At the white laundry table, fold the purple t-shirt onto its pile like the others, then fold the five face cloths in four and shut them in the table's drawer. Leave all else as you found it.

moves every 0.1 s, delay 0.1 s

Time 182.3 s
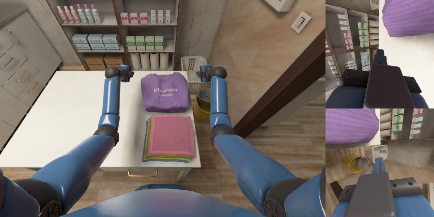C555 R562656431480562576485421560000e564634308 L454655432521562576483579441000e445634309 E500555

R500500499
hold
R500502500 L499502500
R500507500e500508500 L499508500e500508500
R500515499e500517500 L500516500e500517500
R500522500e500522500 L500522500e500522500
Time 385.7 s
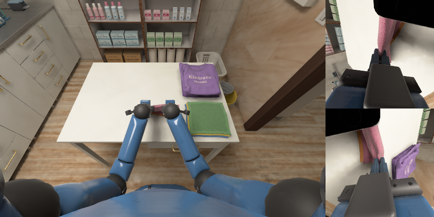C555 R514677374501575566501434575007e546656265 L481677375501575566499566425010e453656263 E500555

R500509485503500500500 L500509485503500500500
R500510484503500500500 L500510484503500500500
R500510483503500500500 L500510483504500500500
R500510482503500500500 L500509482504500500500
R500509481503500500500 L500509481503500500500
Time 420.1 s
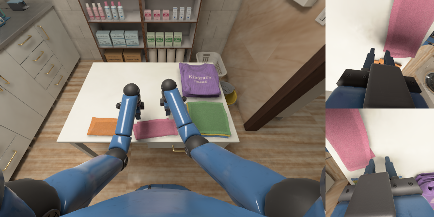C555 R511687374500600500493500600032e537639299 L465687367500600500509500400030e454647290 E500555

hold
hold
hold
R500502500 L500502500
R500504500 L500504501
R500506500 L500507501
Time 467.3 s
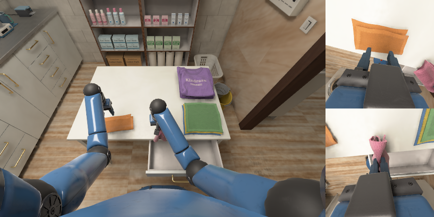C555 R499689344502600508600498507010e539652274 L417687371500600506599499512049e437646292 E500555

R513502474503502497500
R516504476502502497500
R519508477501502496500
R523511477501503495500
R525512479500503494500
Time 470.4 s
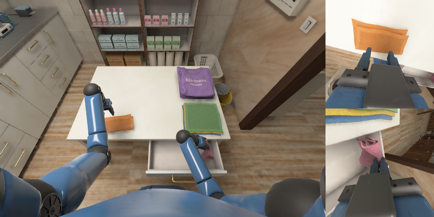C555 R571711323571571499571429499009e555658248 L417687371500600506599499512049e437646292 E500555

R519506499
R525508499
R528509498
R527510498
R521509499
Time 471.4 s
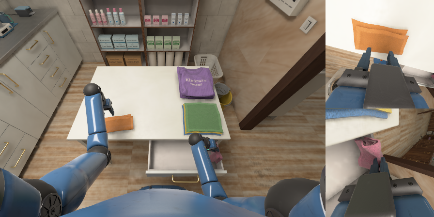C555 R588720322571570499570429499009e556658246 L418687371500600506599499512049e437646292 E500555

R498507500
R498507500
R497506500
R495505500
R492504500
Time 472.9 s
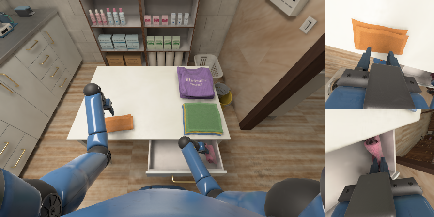C555 R574732322571570499570429499009e553658254 L417687371500600506599499512049e437646292 E500555

R487512500
R490509500
R494506500
R497503500
hold
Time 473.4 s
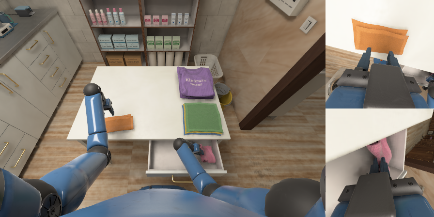C555 R569737322571570499570429499009e551657257 L418687371500600506599499512049e437646292 E500555

hold
R498501500
R496503500
R493506500
R491508499
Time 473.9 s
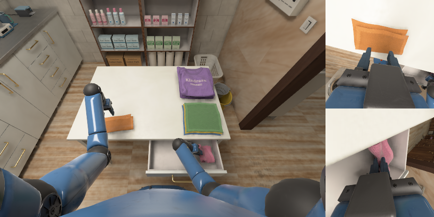C555 R567739323571570499570429499009e551657259 L417687371500600506599499512049e437646292 E500555

R490509500
R489510500
R489510500
R490509500
R493507500
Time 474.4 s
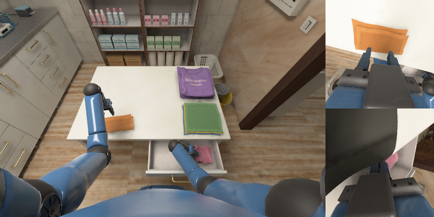C555 R561744323571570499570429499009e547656265 L418687371500600506599499512049e437646292 E500555

R495504500
hold
hold
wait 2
R499499499500500500509 L500501500
R498498500500500500515 L500502500499499500500
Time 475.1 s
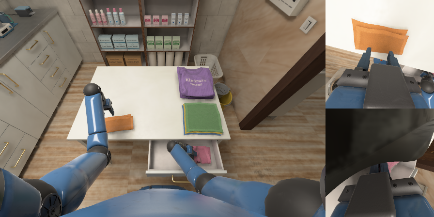C555 R560745323571571499570429499009e546655266 L417687371500600506599499512049e437646292 E500555

R497497500 L500504499
R497496500500500500515 L500505500
R497497500 L500507500
R497498500 L500508500500501500500
R498498500 L500509499
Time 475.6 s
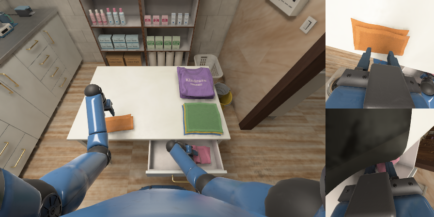C555 R558744323571571499571429499032e546655265 L417690371500600505599499513049e437646292 E500555

R499499500 L501510499499500500500
R499500499 L501511499
R498500500 L501511499499500500500
R496499500 L501511499
R494498500500500501500 L500510499499500500500
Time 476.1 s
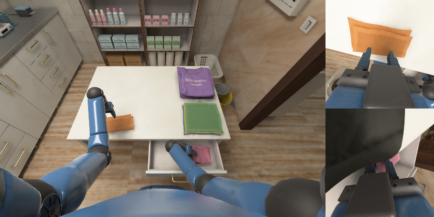C555 R557743323571571499571429499032e545655266 L418696370500600503599500512049e437646292 E500555

R491496500500500502500 L500510499
R489495499500500502500 L500510500
R487495499500500503500 L501509500
R487494500500500504500 L501509500
R488493500500500504500 L500509499499500500500
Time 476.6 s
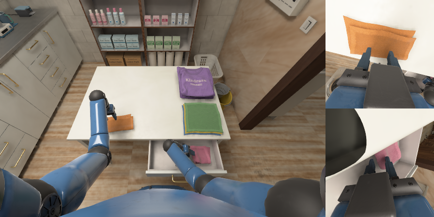C555 R551741323568574499574432499032e545656264 L418702371500600502599500512049e437646292 E500555

R490492499500500504500 L500509499
R492489500501500505500 L500508500
R494485500502499507500 L501508500
R495481499504498509500 L500508500
R495476499506498511503 L500509500499500500500
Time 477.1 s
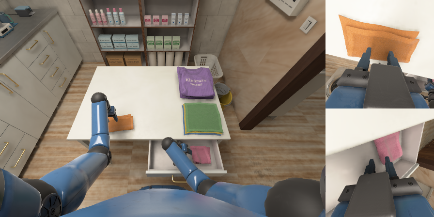C555 R546735322559581502581441498032e550657256 L418707370500600501599500512049e437646292 E500555

R495472499506498513500 L500509500
R495470500505498514500 L501508500
R495469500504498514500 L501508500
R496470500502499513500 L500508500
R497474500501499512500 L500506500
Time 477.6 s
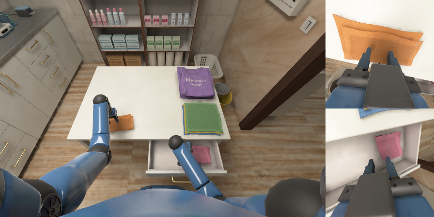C555 R543719322537592512593463497035e557658243 L418712370500600500599500512049e437645293 E500555

R497478500500499510500 L500505500
R498484499500500507500 L500504500499500500500
R499489500499500504500
R500495500499500502500
hold
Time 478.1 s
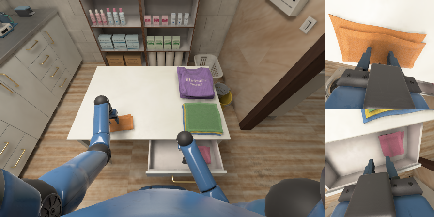C555 R542709322523597512597477498035e558658241 L418714371500600499599500512049e437645294 E500555

R500500500
L500500499
hold
hold
R504498501501499501503 L500501501
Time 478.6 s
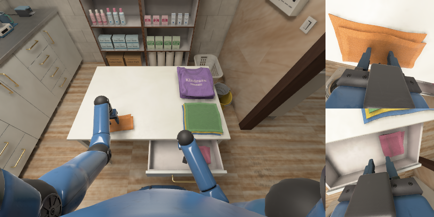C555 R542709322523597512597477498035e558658241 L418714370500600499599500512049e437645294 E500555

R509496502501497501500 L501501501500499500500
R515493503501494501500 L501501501
R520491504502492502505 L501502501
R523489505502492503500 L501503502500499500500
R525489505502491503500 L502504502
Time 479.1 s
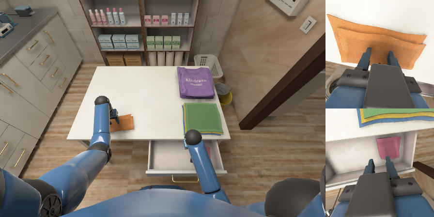C555 R551705324518597517598481508035e558657237 L419715371500600499599500514049e437644295 E500555

R524490505502491502500 L501504502
R523491504501492502500 L500503501
R522492505501493502500 L500503500
R521494504501494501500 L500503500
R518495503501496501500 L500502500
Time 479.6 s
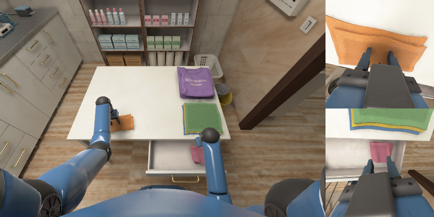C555 R564701326510597522596485522040e555657235 L419717372500600499599500514049e437644295 E500555

R513496502501497501500 L500502500
R507498501
hold
R500500500
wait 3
L500501500500500500495
hold
L500501500500500500495
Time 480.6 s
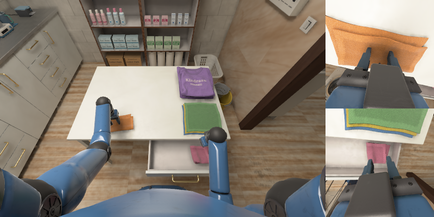C555 R567700327509597523596485524040e554657235 L419718372500600499599500514049e437644296 E500555

hold
L500501500500500500497
hold
L500501500500500500496
hold
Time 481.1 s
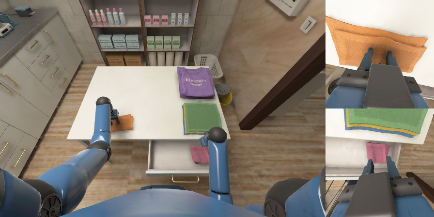C555 R567700327509597523596485524040e554657235 L419718372500600499599500514038e437644296 E500555

L500501499500500500493
hold
hold
hold
L500501499500500500494
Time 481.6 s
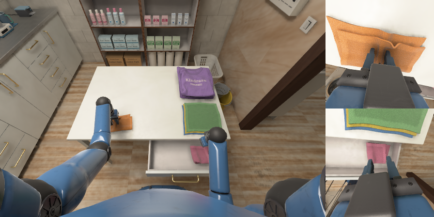C555 R567700327509597523596485524040e554657235 L419718372500600500599500514031e437644295 E500555

hold
hold
hold
L500501500500500500493
hold
L500501499500500500494
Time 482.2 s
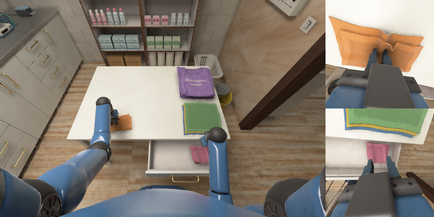C555 R567700327509597523596485524040e554657235 L419718372500600500599500514019e437644295 E500555

hold
L500501500
L500501500499500500494
hold
hold
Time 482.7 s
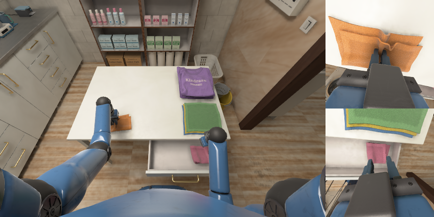C555 R567700327509597523596485524040e554657235 L419718372500600499599500514011e437644296 E500555

L500501499500500500494
L500501499500500500494
L500501499500500500495
L500501500500500500495
L500501499500500500495
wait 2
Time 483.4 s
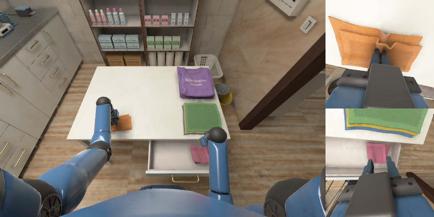C555 R567700327509597523596485524040e554657235 L419718372500600500599500514010e437644295 E500555

hold
L499498500
L499494500
L500488500
L500483499
L500478500
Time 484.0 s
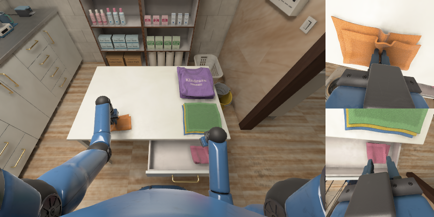C555 R567700327509597523596485524040e554657235 L419714372500600500599500514010e437644294 E500555

L500475500
L501473499
L500473499
L500474500
L500474500
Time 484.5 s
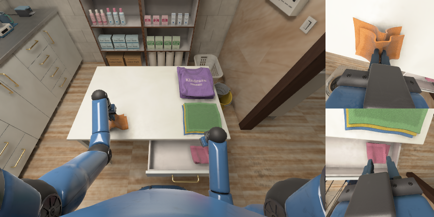C555 R567700327509597523596485524040e554657235 L419700371500600500599500514010e437645294 E500555

L500477500
L500481500
L500486500
L500491500
hold
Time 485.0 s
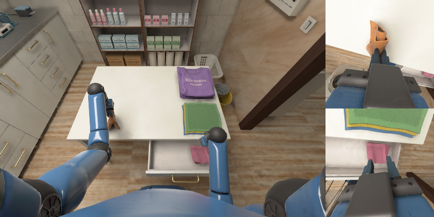C555 R567700327509597523596485524040e554657235 L419690371500600500599500514010e437644295 E500555

hold
hold
L500499500
hold
hold
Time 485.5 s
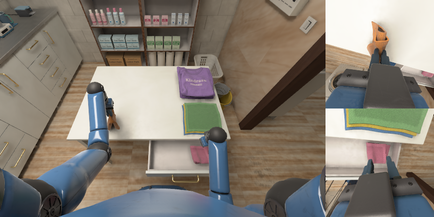C555 R567700327509597523596485524040e554657235 L419689372500600500599500514010e437644295 E500555

hold
hold
hold
hold
hold
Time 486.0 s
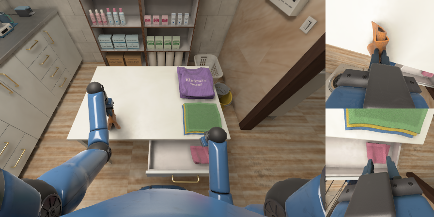C555 R567700327509597523596485524040e554657235 L419689372500600500599500514010e437644295 E500555

hold
hold
hold
hold
hold
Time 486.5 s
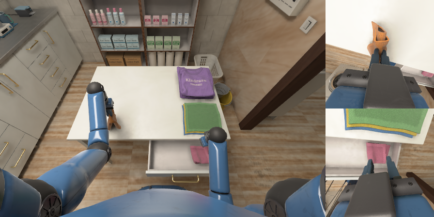C555 R567700327509597523596485524040e554657235 L419689372500600500599500514010e437644295 E500555

hold
hold
hold
hold
hold
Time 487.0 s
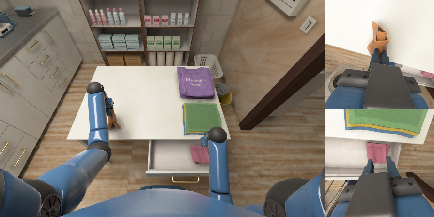C555 R567700327509597523596485524040e554657235 L419689372500600500599500514010e437644295 E500555

hold
hold
hold
hold
hold
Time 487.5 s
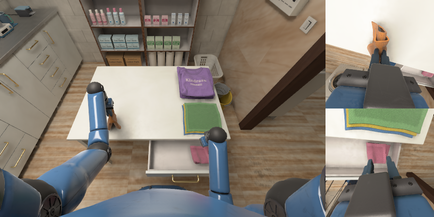C555 R567700327509597523596485524040e554657235 L419689372500600500599500514010e437644295 E500555

B500497500
B500489500
B501477500
B502466501
B503457501
